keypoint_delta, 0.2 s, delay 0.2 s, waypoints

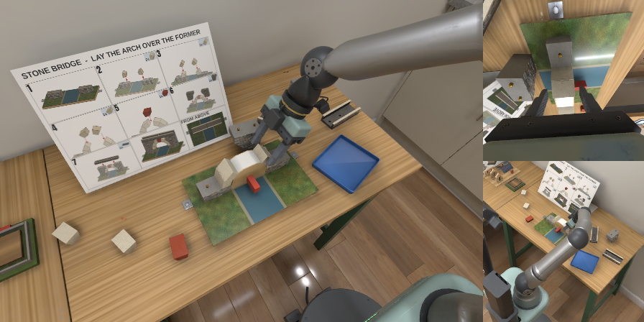R 72 503 378, -40 89 -22, 48 0 -88, 62. Camera 598, 3 82 56, 100 -3 0

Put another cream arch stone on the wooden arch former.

R474455484500501500502501500
